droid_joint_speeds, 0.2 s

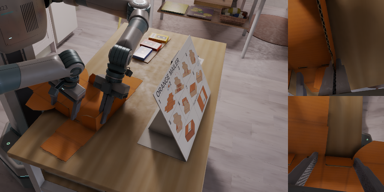R joints 91 28 -95 102 -74 93 -25, 513 -109 47, -30 -5 -95, -94 -15 30, 89. L joints 86 22 -92 89 -85 60 -16, 658 -44 36, 5 -47 -88, 99 16 -3, 2. Torso joints 663. Base. Camera 1172 -490 768, -44 60 -67, 78 63 6

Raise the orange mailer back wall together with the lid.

[0.12, 0.08, 0.08, 0.15, -0.21, -0.11, 0.05, 0.37, 0.00, 0.00, 0.00, -0.01, 0.00, 0.00, 0.00, 1.00, 0.000, 0.000, 0.000, 0.00]
